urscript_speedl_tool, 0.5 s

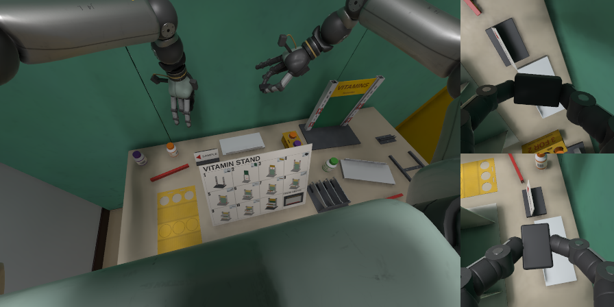R 126 382 522, -69 72 -8, -10 1 99, 18, tips 0 -20 143, 23 89 140, 0 17 146, -23 81 144. L -153 453 502, 2 98 18, 23 -18 95, 34, tips 0 26 144, 23 -78 145, 0 -25 146, -23 -78 145. Base. Camera 785, 0 84 54, 100 0 0

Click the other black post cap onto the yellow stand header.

speedl(in_tool([0.000, 0.000, 0.000, 0.00, 0.00, 0.00]), a=5) # right
rq_move(248) # right
set_thumb([0.000, 0.000, 0.000]) # right
set_index([0.000, 0.000, 0.000]) # right
set_middle([0.000, 0.000, 0.000]) # right
set_ring([0.000, 0.000, 0.000]) # right
speedl(in_tool([-0.037, 0.021, -0.036, 0.01, 0.04, 0.72]), a=5) # left
rq_move(218) # left
set_thumb([0.000, 0.002, 0.003]) # left
set_index([0.000, 0.000, 0.000]) # left
set_middle([0.000, 0.002, -0.001]) # left
set_ring([0.000, 0.000, 0.000]) # left
set_base([0.000, 0.000, 0.000])
